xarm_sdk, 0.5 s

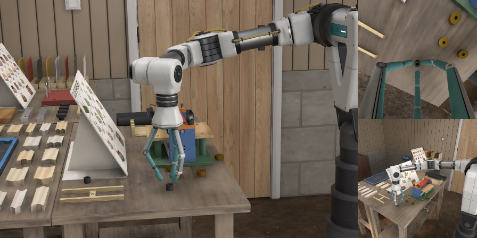R 580 69 39, 1 0 -100, -100 1 -1, 30, tips 0 -22 199, 19 11 200, -18 11 199. Base. Camera 753 1628 588, -13 -96 -24, -99 14 -2
arm.set_servo_cartesian([580.4, 69.0, 38.7, -179.7, 0.3, -90.5])
arm.set_gripper_position(148)
arm.move_thumb(0.0, -21.8, 199.2)
arm.move_index(18.7, 10.7, 199.7)
arm.move_middle(-18.4, 11.0, 199.3)
base.move(0.0, 0.0, 0.0)

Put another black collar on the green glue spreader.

arm.set_servo_cartesian([579.7, 69.2, 13.5, -180.1, 0.0, -90.5])
arm.set_gripper_position(149)
arm.move_thumb(0.0, -22.0, 199.3)
arm.move_index(18.8, 11.4, 199.5)
arm.move_middle(-18.6, 11.2, 199.4)
base.move(0.0, -0.2, 0.0)
